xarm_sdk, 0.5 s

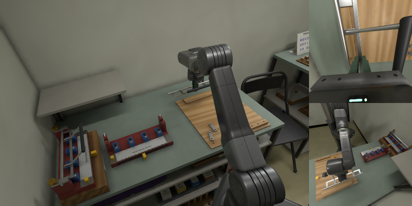R 488 -537 138, 0 0 -100, -80 60 0, 11. Base. Camera 107 386 851, 47 -62 -63, -84 -54 -10
arm.set_servo_cartesian([487.7, -536.5, 138.2, -179.9, 0.0, -126.9])
arm.set_gripper_position(82)
base.move(0.0, 0.0, 0.0)

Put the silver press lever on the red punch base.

arm.set_servo_cartesian([529.3, -391.1, 152.3, -180.0, 0.0, -126.4])
arm.set_gripper_position(0)
base.move(0.0, 0.1, 0.0)
